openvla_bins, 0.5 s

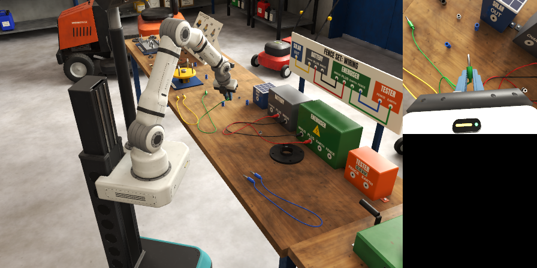R 138 -186 1870, 22 56 80, 90 20 -39, 12. Base. Camera 1801, -5 -85 -53

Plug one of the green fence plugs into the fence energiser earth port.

179 167 38 131 161 147 0 128 128 128
